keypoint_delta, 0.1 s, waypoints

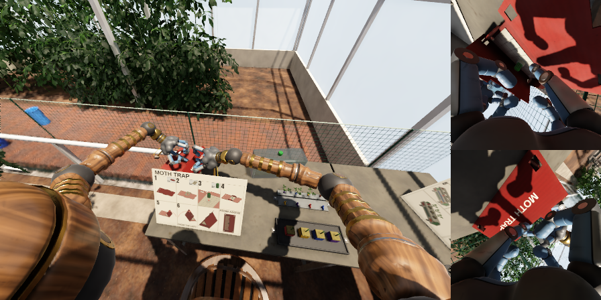R -167 713 570, -75 55 37, -49 -83 25, 15, tips 0 0 178, 34 0 132, 0 34 132, -34 0 132. L -249 756 620, 69 70 -19, -68 71 18, 40, tips 0 25 188, 35 0 132, 0 -35 132, -34 0 132. Base. Camera 1630, 0 74 67, 100 0 0

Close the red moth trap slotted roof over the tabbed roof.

R500501500502502499498495501t500500500i500500500m500500500r500500500 L459492523515484491489508497t500480493i500500500m500499501r500500500 B500500500
